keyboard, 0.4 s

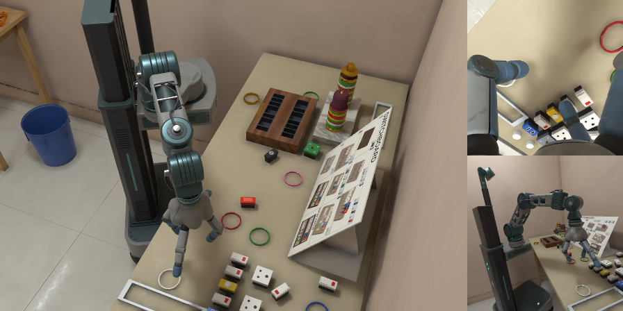R -106 1018 653, 0 100 1, 96 0 -27, 65, tips 0 -42 158, 124 0 138, 0 42 157, -124 0 138. Base. Camera 1134, 0 74 67, 100 0 0

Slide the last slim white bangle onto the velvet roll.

> a55 f39 s59 e5 x1
